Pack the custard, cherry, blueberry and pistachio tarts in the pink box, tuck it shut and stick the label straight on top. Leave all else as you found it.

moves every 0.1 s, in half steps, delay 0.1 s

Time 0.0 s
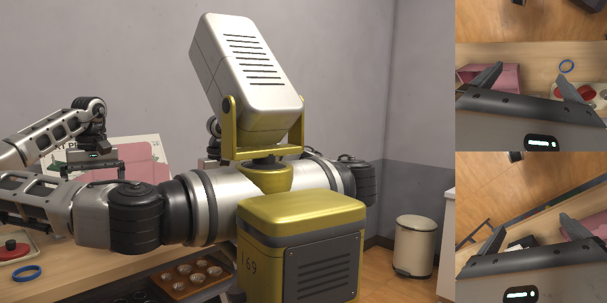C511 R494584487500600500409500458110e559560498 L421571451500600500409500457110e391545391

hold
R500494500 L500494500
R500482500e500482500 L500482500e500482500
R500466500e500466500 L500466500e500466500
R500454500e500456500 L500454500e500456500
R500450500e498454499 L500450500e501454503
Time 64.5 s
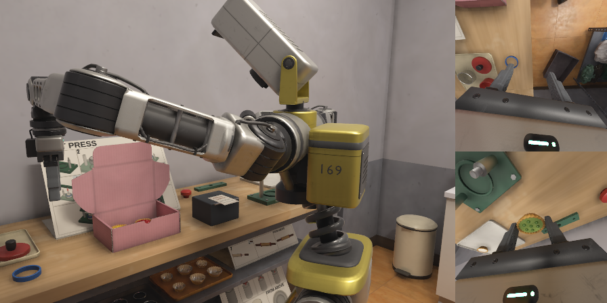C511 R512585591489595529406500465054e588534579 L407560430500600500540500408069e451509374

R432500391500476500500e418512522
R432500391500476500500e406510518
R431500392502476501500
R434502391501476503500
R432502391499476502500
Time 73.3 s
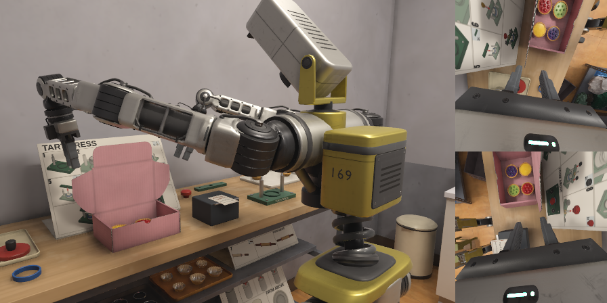C511 R458562538463588469434498575036e548533546 L393558488514598511562500422037e443514438

R472510514493510501500 L496504516
R491502504
R500500500502500501500 L498500499
hold
hold
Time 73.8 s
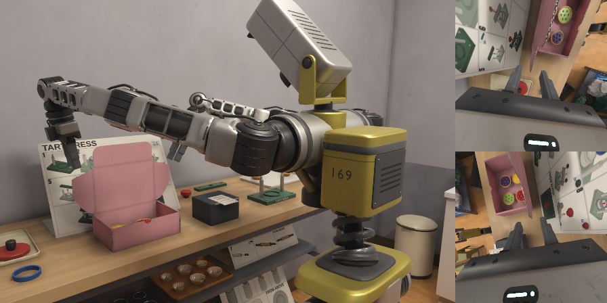C511 R454564540461587468437500578036e545533544 L393558490514598511563500422037e444516444

R494518494502500501494 L504518502499500502494
R487536486 L507534504
R483544482 L507542504
R481542485 L507542504
R484540487 L506540506
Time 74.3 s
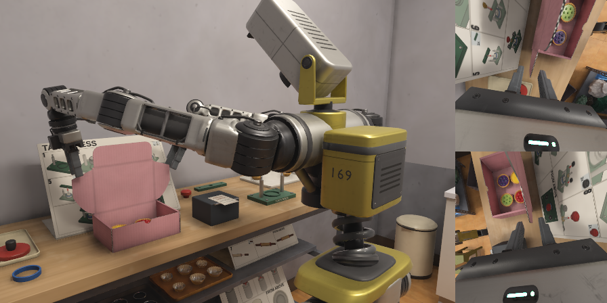C511 R451572537461587469437500578030e543537542 L394567491513599510563500422031e441518438

R484534487 L504536505
R490520493 L504522502
hold
L500498500
hold
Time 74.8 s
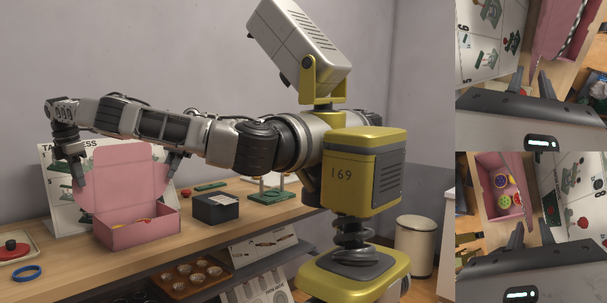C511 R449577535461587469437499578030e541539540 L395571491513599511563500422031e441519436

R499500502500500500470 L499500502502500501470
hold
R500500500 L500500500500500500500
hold
R502500501500502500500
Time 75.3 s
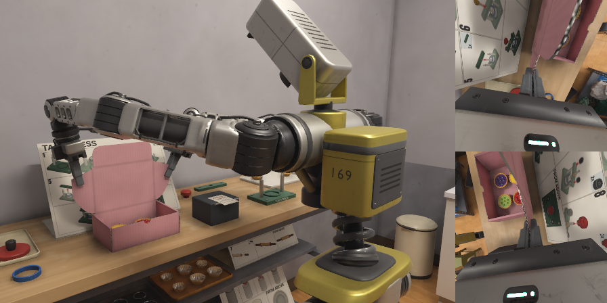C511 R449577535461587469437500578001e541538540 L395571491513599511563501422001e441519436

R504500497500510500500 L504500497500490500500e497492489
R506500494500520500500 L505498496500480500500e496488478
R507500490500530500500 L507498492500470500500
R506500489500536500500 L508498493500466500500
R507502488500536500500 L509498491501464498500
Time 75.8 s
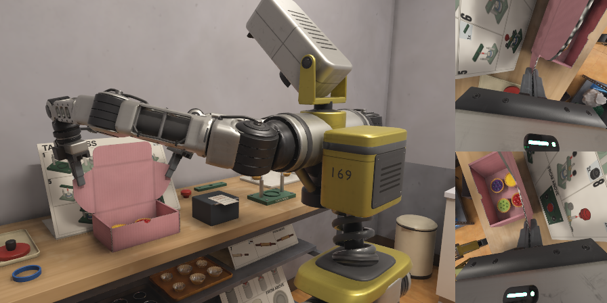C511 R450577533455586478455500589001e546540545 L396571490510599514577501436001e440517430

R507502488500536500500 L511500492501462498500
R505500487500538500500 L511498492501462498500
R505500487500538500500 L510498494501462498500e501484473
R503500486498538499500 L510498494501462498500
R502500488498538499500 L512498495501462498500
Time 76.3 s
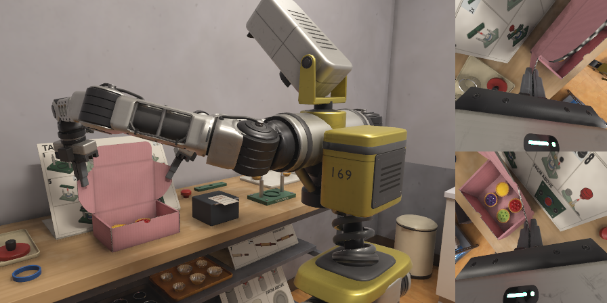C511 R451577530450586492484499599001e549540547 L399571489505598517593501463001e439514423

R500502487500538500500 L511500497501462498500
R500502487500538500500 L513500498501462498500
R499500486499538497500 L513498498501462498500
R499500486499538497500 L512498499501462498500
R497502485500538500500 L512498499501464498500e500504484
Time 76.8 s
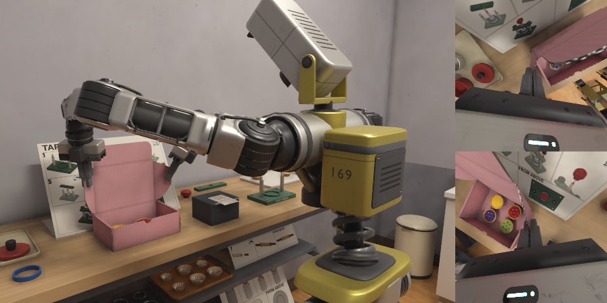C511 R451577526451586512523500597001e545537544 L402571488499598518600501501001e440512416

R497502485502536501500 L513500500502464501500
R497502485504536502500 L514500499504462500500
R497502485503536504500 L516500500506462501500
R497504485504536505500 L517502498508464502500
R497506485505536507500 L517502498510464503500
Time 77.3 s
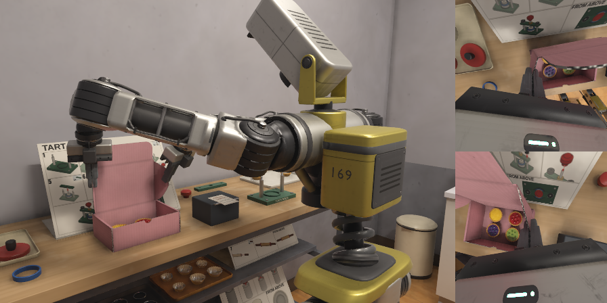C511 R450577522454585528551499586001e540536539 L406572488492598519595502532001e440512412

R496508482509536509500 L515504497512464504500e500514466
R498508483509534512500 L516506495515466506500
R499512481513530514500 L518510492519470508500
R503514481516526517500 L519512490522474510500
R507518483521518520500e487522477 L519516485526482514500e507536436
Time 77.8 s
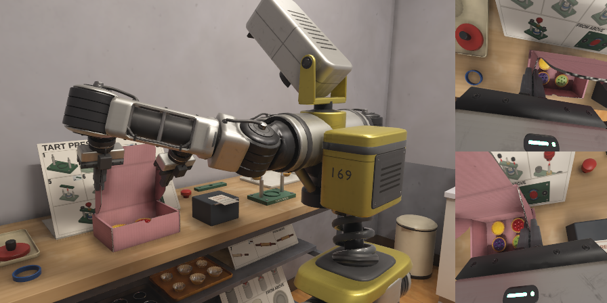C511 R450579517457575550575499566001e534537531 L410574486478593528581502559001e440514403

R509520484524512522500e491522484 L517520482529488518500e510546431
R510522485527504521500e493506487 L515522481528496520500
R511524488528500520500e493498487 L513524480527500521500
R510524490528498520500e492504485 L512526482527502521500
R509526491528498520500e489512478 L512528482527504521500
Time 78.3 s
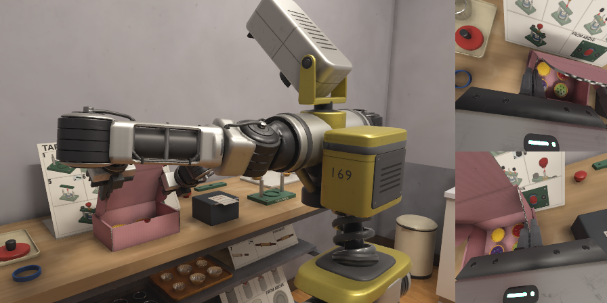C511 R452585513445548568578501562001e531540526 L415580482458575551577500564001e445526383

R508522493527498517500e491516479 L510526485524504520500
R507518495520498513500 L508522489518502517500
R503510499511500508500 L506512494510502507500
L502506496
hold
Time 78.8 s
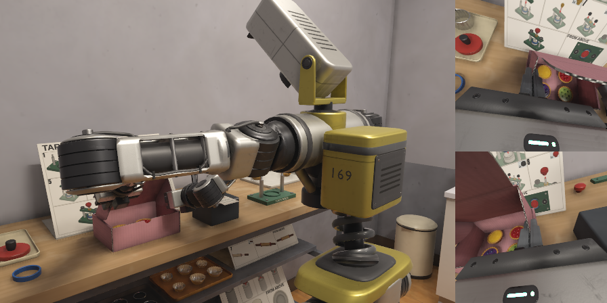C511 R454589512439531574577500564001e529543522 L417584479450561562578501562001e449532376

hold
L501502498498500499523
hold
R500500500
hold
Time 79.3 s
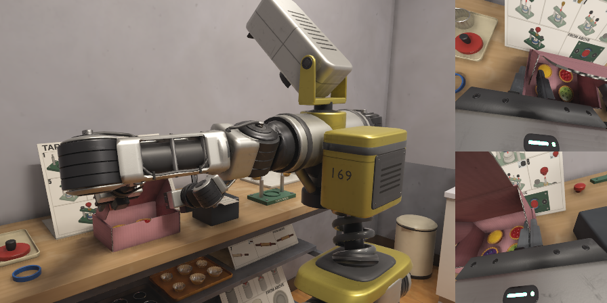C511 R454589512440531574577500563001e529543522 L417584479450562561578501562024e449532376

L505492496
L514482483
L522472471501500498500
L525466466
L515462460499494493500
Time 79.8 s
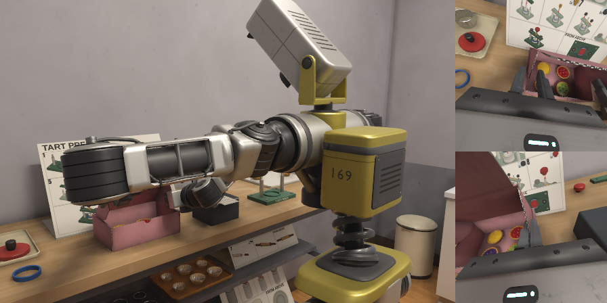C511 R454589512440531574577500563001e529543522 L420579475451562561578500562024e452534371

L496456452497486480500
L481450451495478468500
L474450459492470459500
L472452476490466456500
L471456498488462455500
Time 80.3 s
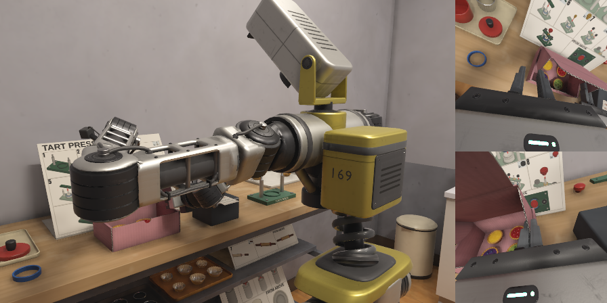C511 R454589512440531574577500563001e529544522 L418567463458576550563485576024e457537365

L476462514487460457500
L480466524485458460500
L486470531484458462500
L493476537482456465500
L502486542479454468500
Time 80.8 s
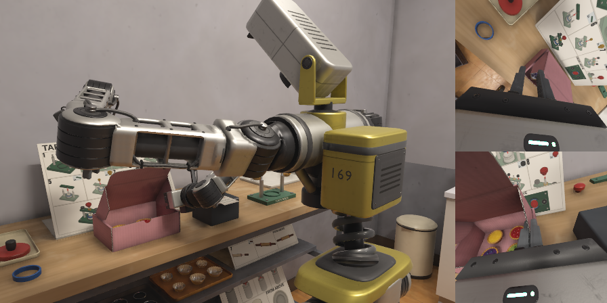C511 R454589512440531574577500563001e529544522 L412557469479595523518480596024e443520389

L509492546478454470500
L515498549477454472500
L519498553476454473500
L526502557474454477500
L535508562473454479500
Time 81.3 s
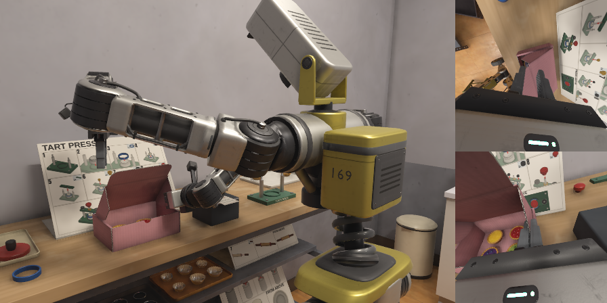C511 R454589512440531574577500563001e529543522 L417556483501600496472504596024e440511418

L542514566472456480500
L550520568470458484500
L551522562473464488500
L542518548480472491500
L525512529487482495500
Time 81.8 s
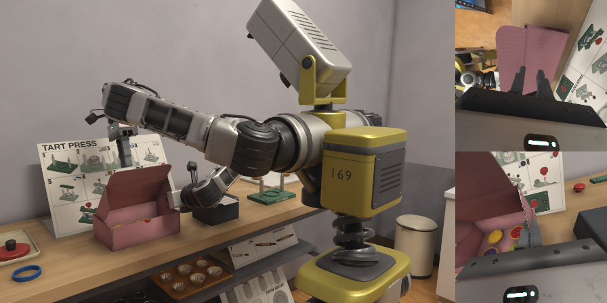C511 R454589512440531574577500563001e529543522 L429561500520595475443532576024e446513446

L509506512
hold
hold
hold
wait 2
L497498501
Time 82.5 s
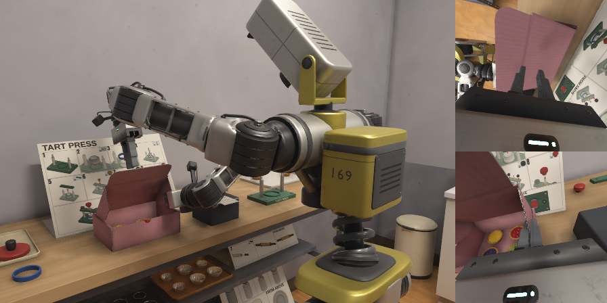C511 R454589512440531574577500563001e529543522 L431561501521594474441534573024e447514449

hold
L500500500
hold
hold
L506508494500500500540
L512518486500500500540
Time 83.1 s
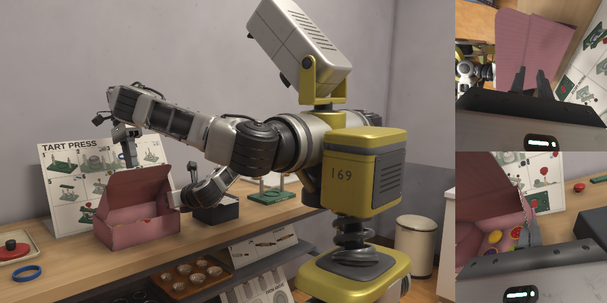C511 R454589512440531574577500563001e529543522 L430561501521594474441534573030e447514449

L517522482500500500540
L517522482
L516524483
L513526484
L511530488
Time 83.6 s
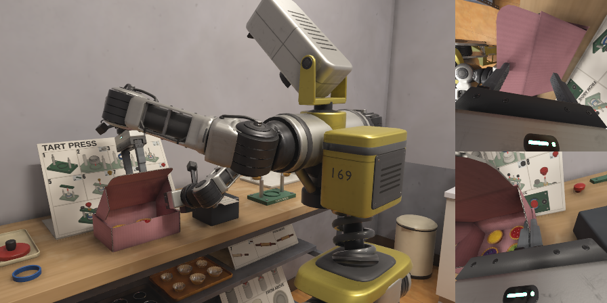C511 R454589512440531574577500563001e529544522 L435567496521594474441534574085e444515442

L508532489
L506534494502498501500e494506490
L502536496
L496534503
L493534510
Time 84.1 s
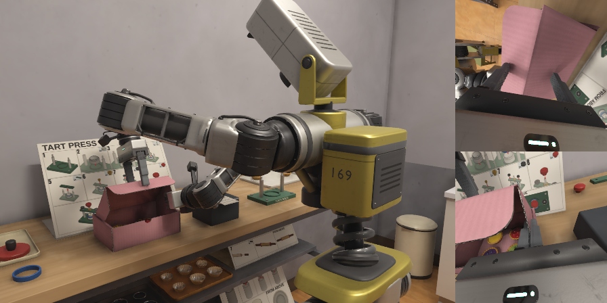C511 R454589512440530574577500563001e529544522 L436576495521594474440533573086e442518439

L488530514
L488526514
L491520509
hold
hold
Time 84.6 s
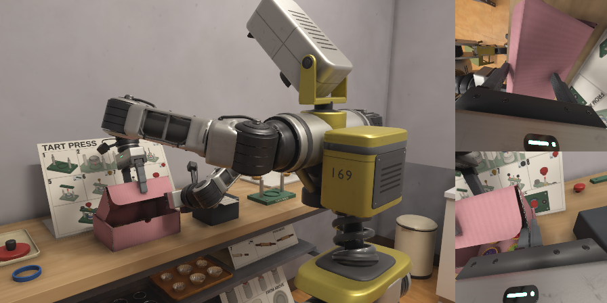C511 R454589512440531574577500563001e529544522 L434581497521594475440533573085e443520443

hold
hold
R500500500500500500521 L495508504500502500487
R501498498 L493508508
R511494488e496486495 L493506508498500499500
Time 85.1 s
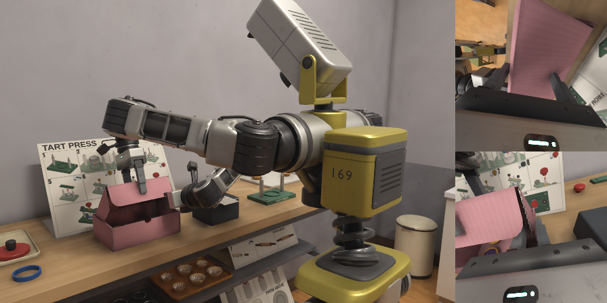C511 R454589512440530574577500563022e529543522 L433581498521594475441533574073e443521444

R523488474e491470491
R531484467499498497500
R537484470498494495500
R540484494491480491500e524460549
R543484521488466484500e546430579 L500506500502500501500e497502501
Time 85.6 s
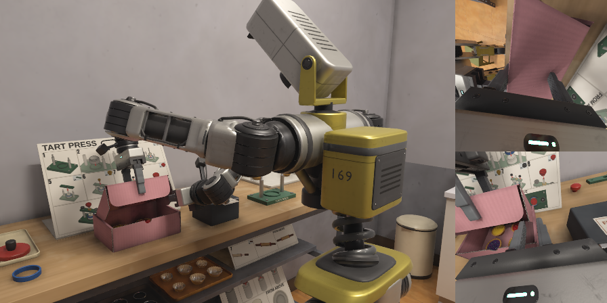C511 R462585505436535568572499569022e530536525 L433581499521594474441533573073e443521445

R548484537485460481500e570422597 L501510498506500506500e493494480
R551486536484458480500e586432597 L502514496510500510500
R542488527486464483500 L503518495514500512500
R531492519491474488500 L504520493516500513500
R515496510495486493500 L504520493517500514500
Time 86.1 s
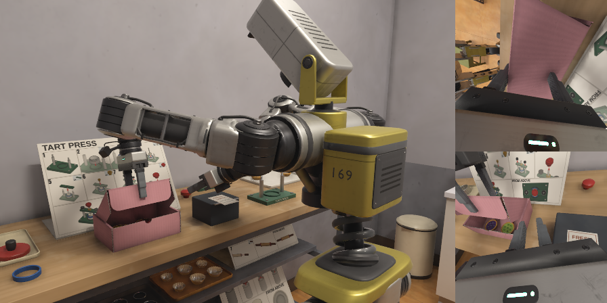C511 R474581513424552539546500589022e549520546 L434584497512598484438520576073e441519436

L503520495517500514500
L503520495516500513500
L503520495516500513500
L503522495517500511500
L502522496517500511500
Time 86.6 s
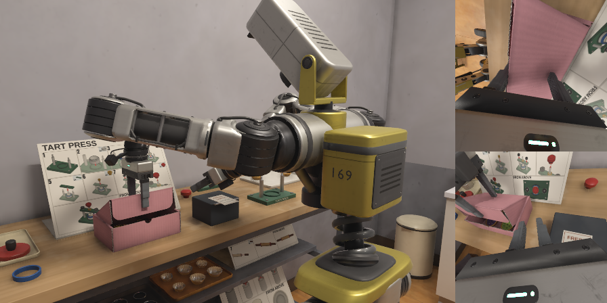C511 R475581514424553537544500590022e551519548 L435588496500600499437501578073e439519427

L502520496514500512500
L502518496510500510500
L501512498506500506500
hold
hold
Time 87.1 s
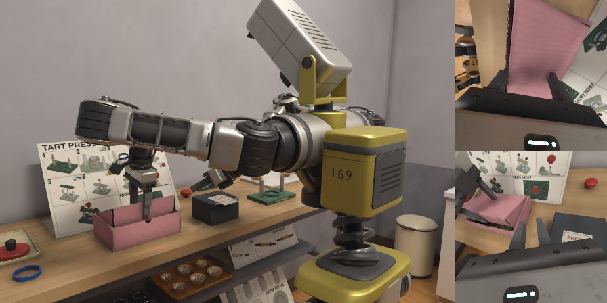C511 R475581514424553538544500590022e551519548 L436591495491599511438486577073e438520419

hold
L504504493499500497519
L509508487
L506512489
L504518493
L502522496
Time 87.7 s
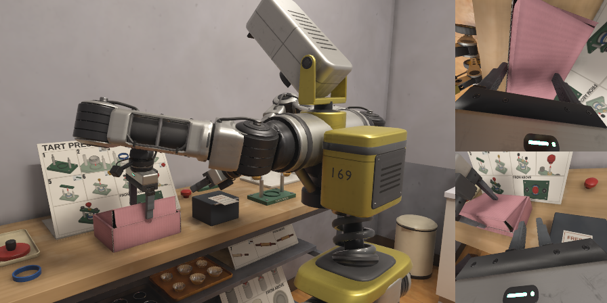C511 R475581514424553538544500590022e551519548 L437593494492599511437486577092e438521418

L501522498
L501522498
L500520500
L498514499
hold
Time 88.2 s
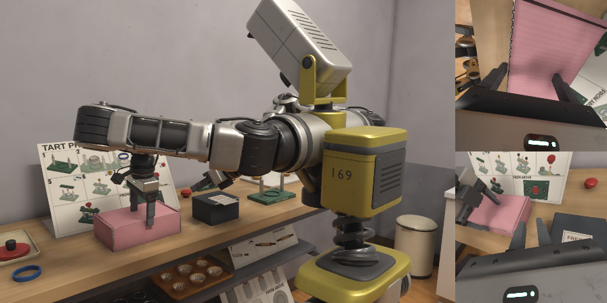C511 R475581514424553538544500590022e551519547 L437597493492599511437486577092e437523418

hold
L500506500
L500488500
L496466503496500498500
L483448518495500497500
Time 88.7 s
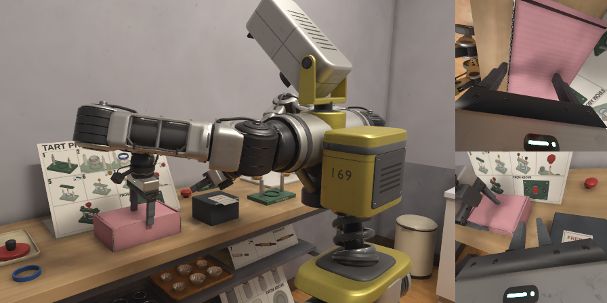C511 R475581514424553538544500590022e551520547 L437594493492599510437487577092e438522418

L472442535493500496500
L463446548492500493500
L458450552492500493500e512480566
L464458546494500494500
L471468537496500498500
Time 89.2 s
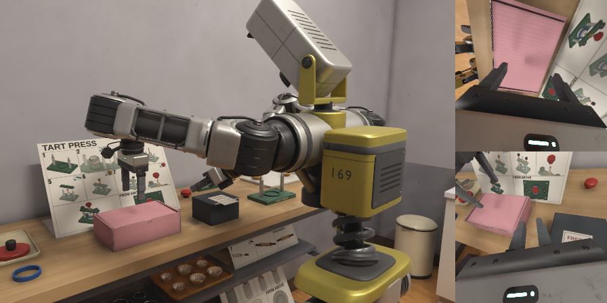C511 R475581514424553538544500590022e551519547 L428581504497600504437495577092e439518429

L482484520498500499500
hold
hold
hold
hold
